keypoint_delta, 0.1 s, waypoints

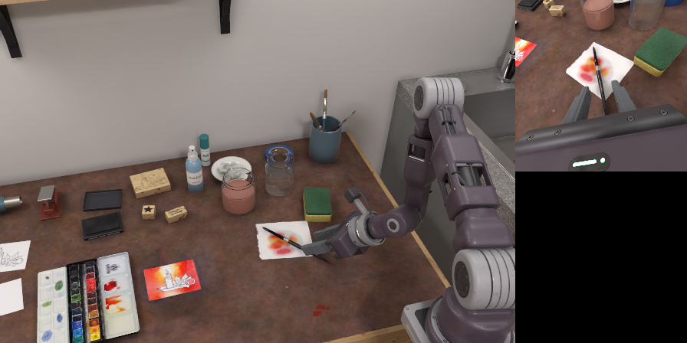R 131 931 840, -57 71 42, 59 0 81, 41. Camera 973, 0 65 76, 100 0 0

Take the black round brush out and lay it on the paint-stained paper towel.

R516443488490501487510500515
